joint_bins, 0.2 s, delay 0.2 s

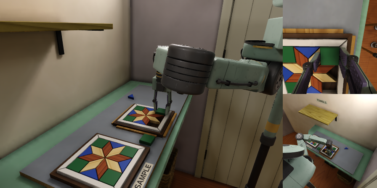R joints -62 100 87 135 81 85 17, 562 -36 808, 0 0 -100, -100 -1 0, 44. Torso joints 597. Base. Camera 371 670 1164, 36 -86 -37, -92 -39 2

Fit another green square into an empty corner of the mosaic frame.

128 128 127 128 127 128 128 125 128 128 128 128
